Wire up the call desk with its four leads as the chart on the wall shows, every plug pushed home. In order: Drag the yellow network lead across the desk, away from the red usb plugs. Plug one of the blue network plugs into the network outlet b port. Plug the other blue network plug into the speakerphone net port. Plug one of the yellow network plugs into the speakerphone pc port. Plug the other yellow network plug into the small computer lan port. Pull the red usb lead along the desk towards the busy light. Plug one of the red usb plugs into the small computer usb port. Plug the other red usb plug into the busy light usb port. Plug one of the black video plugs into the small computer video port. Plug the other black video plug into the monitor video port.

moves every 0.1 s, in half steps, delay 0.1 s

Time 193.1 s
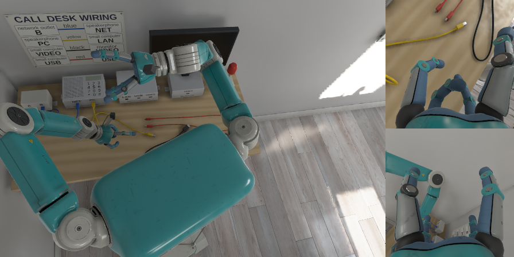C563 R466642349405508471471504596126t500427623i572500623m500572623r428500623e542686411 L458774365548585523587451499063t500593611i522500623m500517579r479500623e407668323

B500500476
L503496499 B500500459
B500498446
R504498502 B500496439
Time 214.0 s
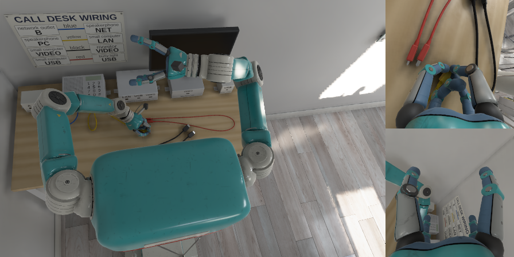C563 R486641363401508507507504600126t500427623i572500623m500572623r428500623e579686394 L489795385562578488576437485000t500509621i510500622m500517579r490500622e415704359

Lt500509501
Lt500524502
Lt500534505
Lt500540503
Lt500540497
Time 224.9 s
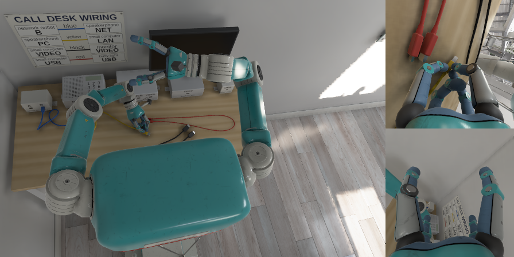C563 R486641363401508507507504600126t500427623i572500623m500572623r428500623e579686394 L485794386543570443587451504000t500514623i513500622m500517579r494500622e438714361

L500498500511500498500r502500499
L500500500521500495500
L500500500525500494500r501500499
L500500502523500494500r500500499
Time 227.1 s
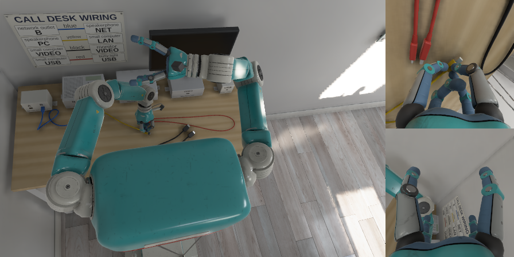C563 R486641363401508507507504600126t500427623i572500623m500572623r428500623e579686394 L486793387499594466596491473000t500513623i513500623m500517579r493500621e450694365

hold
Li503500500r490500501
L498502498r488500501
Lt500500502i503500500r488500501
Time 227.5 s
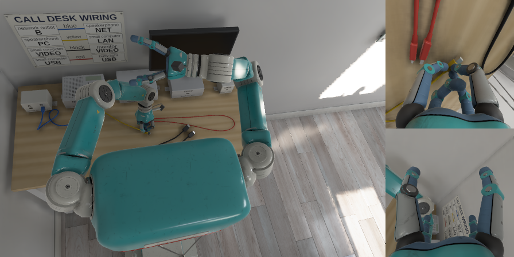C563 R486641363401508507507504600126t500427623i572500623m500572623r428500623e579686394 L486793387498594466596492473000t500512622i513500623m500517579r493500622e450694365

Lt500501503r492500501
hold
Lt500504503
L499504496t500506503
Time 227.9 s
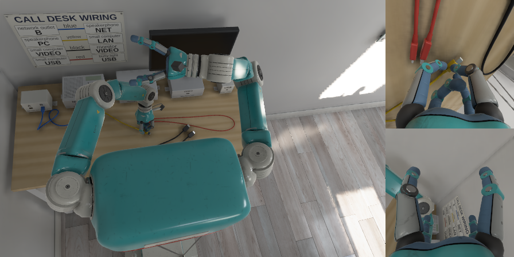C563 R486641363401508507507504600126t500427623i572500623m500572623r428500623e579686394 L486793387498594466596492473000t500511623i516500623m500517579r481500623e450694365

Lt500508503r499500500
Lt500509502
Lt500510502
Lt500510502
Lt500508501
Lt500504501
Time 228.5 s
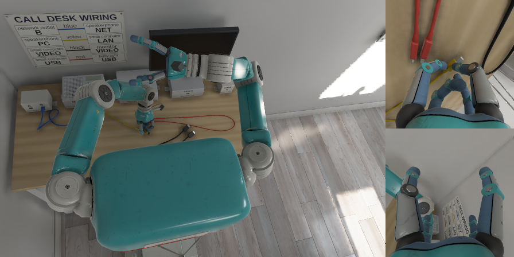C563 R486641363401508507507504600126t500427623i572500623m500572623r428500623e579686394 L485793387498594466596492473000t500516623i516500623m500517579r480500623e450694365

Lt500499501
Lt500493501
L499502496501500496500t500489500
L496506497502500488500t500487498
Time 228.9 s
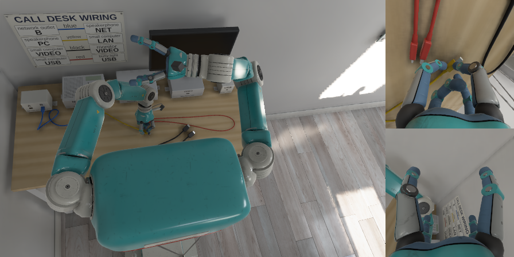C563 R486641363401508507507504600126t500427623i572500623m500572623r428500623e579686394 L486793387499594466596492473000t500516623i516500623m500517579r480500623e450694365

L494508497504498478500t500488497
L492508497507498473500t500494497e451502502
L490508498507498471500t500503499
L492508499507496469500t500513500
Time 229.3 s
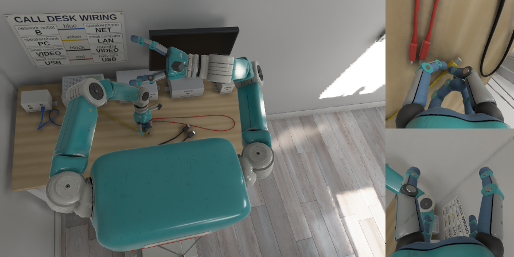C563 R486641363401508507507504600126t500427623i572500623m500572623r428500623e579686394 L486793387513594468594478474000t500504622i516500623m500517579r480500623e442693366

L494508497505496468500t500520501
L497508495505498468500t500523502
L496504497508498467500t500520503
L496502499508498467500t500502503i501500500
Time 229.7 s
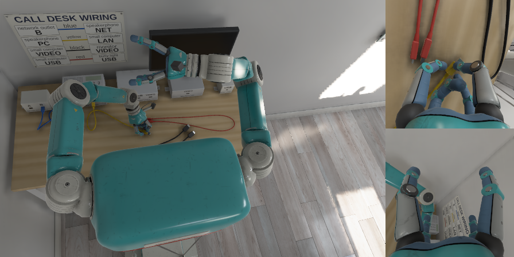C563 R486641363401508507507504600126t500427623i572500623m500572623r428500623e579686394 L485795386535590473587458474000t500521622i516500623m500517579r480500623e429697364

L496502499507498469500t500490502i502500500
L498502500507498473500t500485500
L498500500503498480500t500488499i503500501
L498498500502498490500t500492498
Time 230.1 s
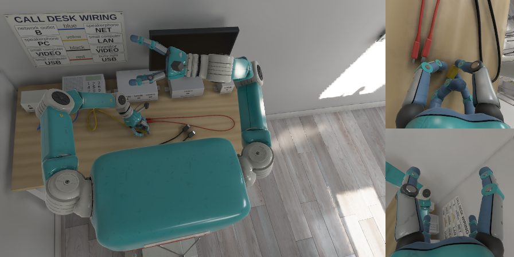C563 R486641363401508507507504600126t500427623i572500623m500572623r428500623e579686394 L485796386555580478576441473000t500520625i516500623m500517579r480500623e417706359

Lt500489496i500500501
Lt500488495i499500500
Lt500488495
L498502498i495500499r505500500
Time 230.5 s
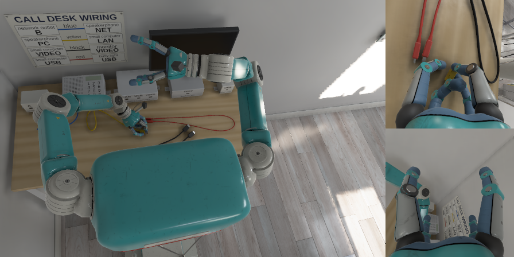C563 R486641363401508507507504600126t500427623i572500623m500572623r428500623e579686394 L485796387559578479573437473000t500512623i518500624m500517579r480500623e415708358

Lt500493496i482500492r517500494
Lt500496497i482500492r517500494
Lt500500498i484500492r519500491
Lt500502499i487500493r520500489
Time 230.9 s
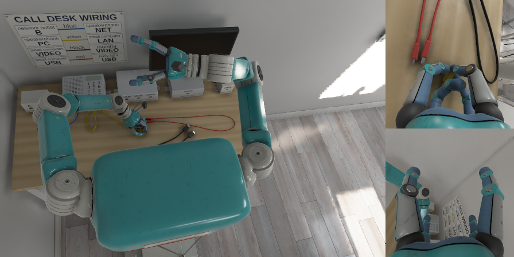C563 R486641363401508507507504600126t500427623i572500623m500572623r428500623e579686394 L485795386559578479573437473000t500510622i506500620m500517579r485500623e414708358

Lt500504501i483500490r521500488
Lt500505502
Lt500504503
Lt500501502
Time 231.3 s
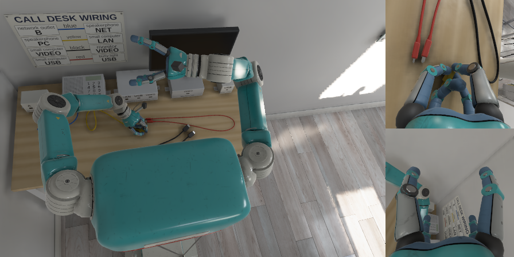C563 R486641363401508507507504600126t500427623i572500623m500572623r428500623e579686394 L485796386559578479573437473000t500515623i505500620m500517579r485500623e414708358

hold
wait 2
L500494500
L500486498
L500476498
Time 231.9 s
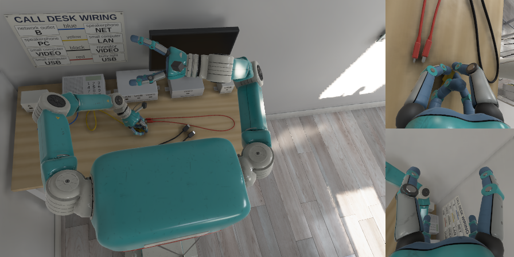C563 R486641363401508507507504600126t500427623i572500623m500572623r428500623e579686394 L485795387559578479573437473000t500515624i505500620m500517579r485500623e414707358

L500466498
L500460498
L500460498
L500472498
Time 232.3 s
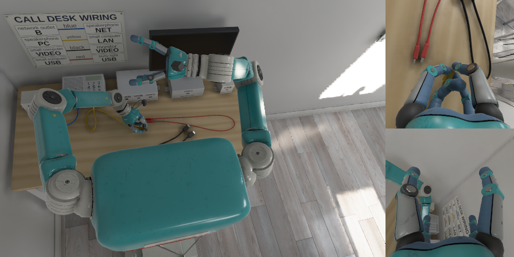C563 R486641363401508507507504600126t500427623i572500623m500572623r428500623e579686394 L485788386559578479573438473000t500515624i505500620m500517579r485500623e413702358

L500488498
hold
hold
L496492497500490502500e498482502
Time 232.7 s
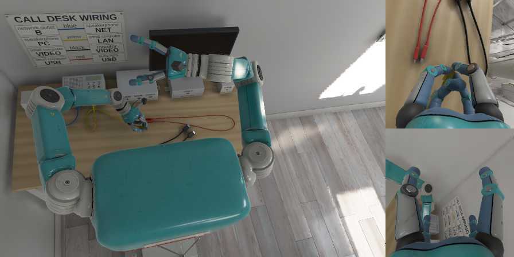C563 R486641363401508507507504600126t500427623i572500623m500572623r428500623e579686394 L485786386559578479573437473000t500515624i505500620m500517579r485500623e412700358

L492484497499476504500
L489478496501468504500
L487478494501468506500
L489480494499466506500
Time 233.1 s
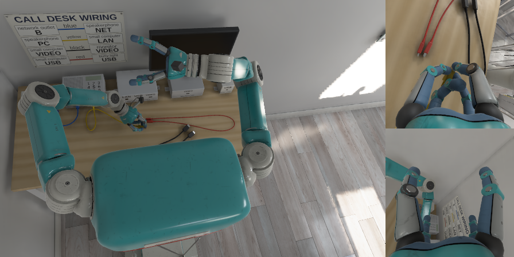C563 R486641363401508507507504600126t500427623i572500623m500572623r428500623e579686394 L483783386560580490578440486000t500515624i505500620m500517579r485500623e409694358

L490482496499466506500
L488484498501466506500
L488486498501466506500
L490488498499464506500
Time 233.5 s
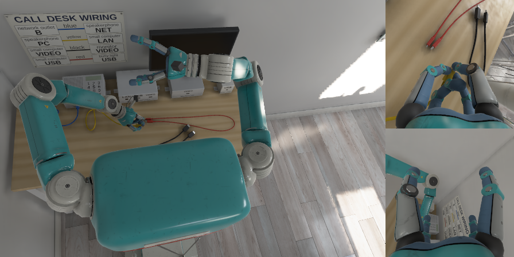C563 R486641363401508507507504600126t500427623i572500623m500572623r428500623e579686394 L480780386557582505582443507000t500515624i505500620m500517579r485500623e409683358

L492490501499464504500
L492494501499466504500
L491494503497466504500
L493494505497466504500
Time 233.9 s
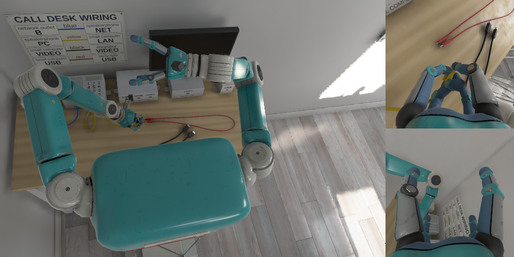C563 R486641363401508507507504600126t500427623i572500623m500572623r428500623e579686394 L478778387551584519579445529000t500515624i505500620m500517579r485500623e416673359

L493496505500464502500
L493498505500464502500
L493498507500466502500
L492498509500466502500
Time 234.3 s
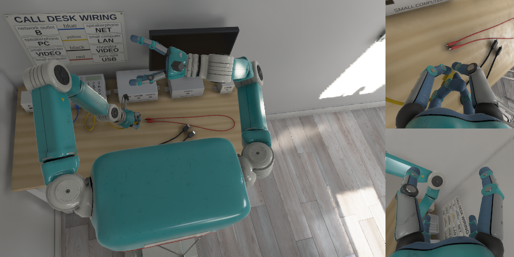C563 R486641363401508507507504600126t500427623i572500623m500572623r428500623e579686394 L476778389543585531568447550000t500515624i505500620m500517579r485500623e424667360

L494498509502466502500
L496498510502464500500
L496498511502464500500
L496500513500466500500
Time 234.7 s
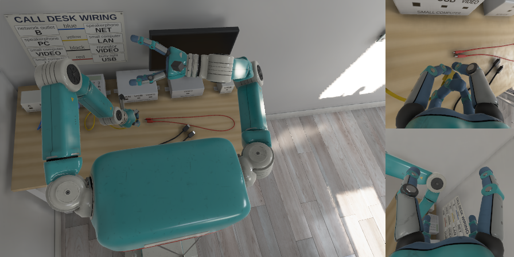C563 R486641363401508507507504600126t500427623i572500623m500572623r428500623e579686394 L475778392533584542553446566000t500515624i505500620m500517579r485500623e431665362

L498502514500466500500
L497502516502464498500e517510505
L497502518504464499500e505516505
L497504518502466500500e505518505
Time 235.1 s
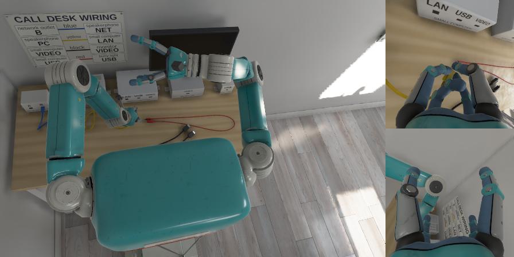C563 R486641363401508507507504600126t500427623i572500623m500572623r428500623e579686394 L474779396521584550533445577000t500515624i505500620m500517579r485500623e437666363

L499506518502466500500e503524507
L501508518504466499500e503528507
L501510520506464499500e501538508
L500516522506466501500e499544508
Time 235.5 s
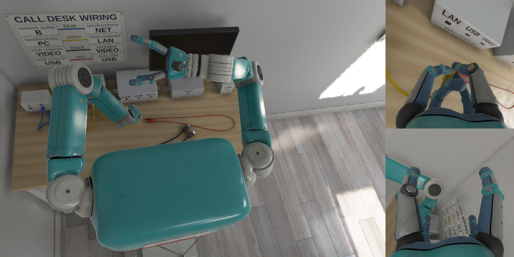C563 R486642363401508507507504600126t500427623i572500623m500572623r428500623e579686394 L473781400508582556512443581000t500515624i505500620m500517579r485500623e438671364

L502518525504466501500e505544507
L502520525504466501500e513544506
L502518525506466501500e519540505
L503518521506470499500e528532505
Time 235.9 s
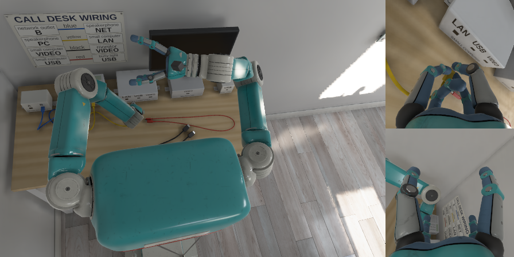C563 R486641363401508507507504600126t500427623i572500623m500572623r428500623e579686394 L473785406492580559491440580000t500515624i505500620m500517579r485500623e439680365

L501514516506476499500e524528502
L501506508504486501500
hold
hold
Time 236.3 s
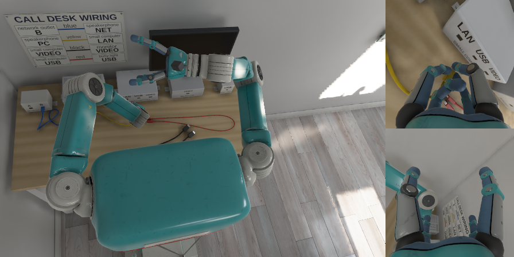C563 R486641363401508507507504600126t500427623i572500623m500572623r428500623e579686394 L473788410483578560480438575000t500515624i505500620m500517579r485500623e443686366

L500496500500500500500
hold
Lt500508499
Lt500523499
Lt500533502
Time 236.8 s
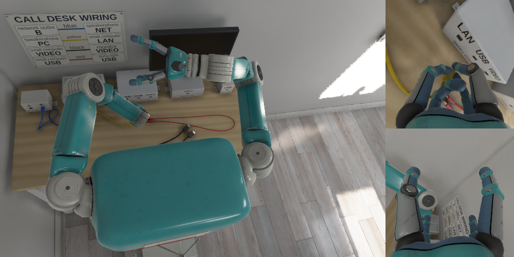C563 R486641363401508507507504600126t500427623i572500623m500572623r428500623e579686394 L473788410483578560480438575000t500516624i505500620m500517579r485500623e444686366

Lt500542500
Lt500538495
Lt500532492
Lt500524492
